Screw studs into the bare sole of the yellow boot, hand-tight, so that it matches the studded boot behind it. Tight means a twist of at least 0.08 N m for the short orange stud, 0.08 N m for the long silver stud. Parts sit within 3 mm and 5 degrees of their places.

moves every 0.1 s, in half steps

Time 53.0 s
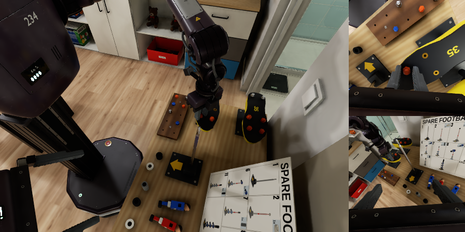C554 R463585274567556548536533412110e352584238 L526632348500600500579500561024e491539409

L499498502500436500500
L498500503500478500500
hold
hold
hold
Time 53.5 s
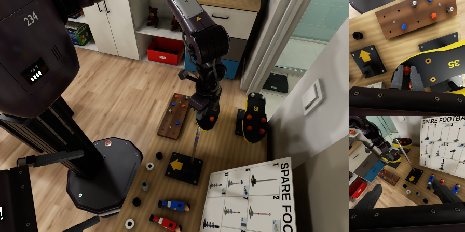C554 R463585274567556548536533412110e352584238 L526632347500600500566500575015e491540409

L499500502498508499494
L499500502498548499500
L499500502500590500500e496478488
L499500502500608500500
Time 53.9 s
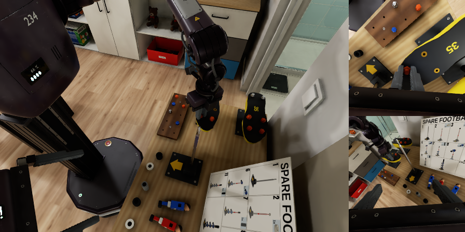C554 R462585274567556548536532412110e352584238 L526632347500600500593500537014e491538408

L499500502500612500500
L499500502500612500500e494474484
L499500502500612500500
L499500502498612499500
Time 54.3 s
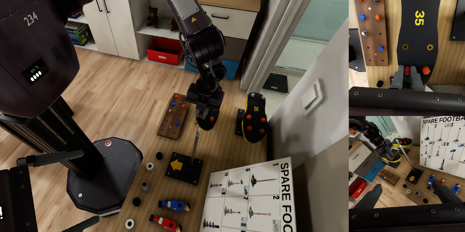C554 R462585274567556548536533412110e352584238 L526632347500600500589500453014e490532405

L499500502498610499500e497490493
L499500502500612500500e500500497
L499500502500612500500e500500497
L499500502498610499500e500500497
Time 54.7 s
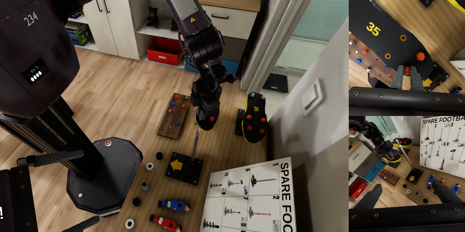C554 R463585274567556548536533412110e352584238 L526632347500600500522500403014e489530405

L499500502498610499500e501504498
L498500503500612500500e503508500
L498500503500612500500
L498500503500612500500e501502498
